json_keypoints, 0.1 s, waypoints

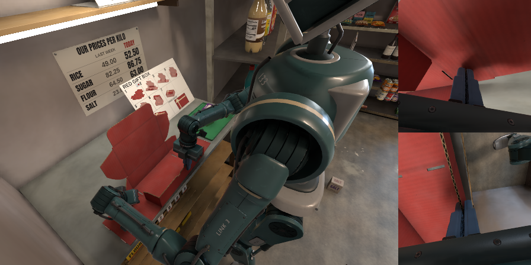R 359 95 60, 5 13 -99, -100 7 -4, 2. L 490 313 25, 25 -39 -88, 75 65 -8, 2. Base. Camera 51 514 698, 37 -65 -66, -89 -46 -5
{"right": {"points": [352.7, 78.6, 178.8, 369.8, 94.0, 60.5, 347.4, 95.5, 59.6]}, "left": {"points": [459.6, 360.2, 131.4, 497.8, 320.2, 24.3, 481.3, 305.9, 26.0]}, "base": [0.0, 0.0, 0.000]}

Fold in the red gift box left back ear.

{"right": {"points": [352.8, 79.6, 177.9, 368.3, 95.1, 59.5, 348.4, 96.2, 58.7]}, "left": {"points": [437.6, 331.9, 134.1, 483.9, 307.1, 25.8, 473.2, 290.3, 26.9]}, "base": [0.2, -0.1, 0.001]}
